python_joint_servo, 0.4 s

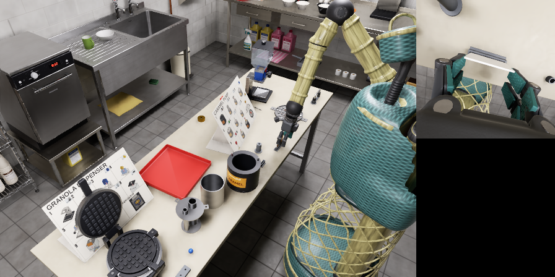R joints 140 -8 36 132 -76 -19 93, 465 60 889, 8 2 -100, 24 -97 0, 79. Torso joints 648. Base. Camera -279 1267 2077, 57 -49 -66, -66 -75 -1
arm.servo_j([2.437, -0.147, 0.633, 2.309, -1.320, -0.334, 1.625])
arm.gripper.move(0.079)
torso.move(0.648)
base.move(0.000, 0.000, 0.000)

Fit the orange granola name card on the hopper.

arm.servo_j([2.466, 0.082, 0.691, 2.316, -1.195, -0.518, 1.392])
arm.gripper.move(0.068)
torso.move(0.649)
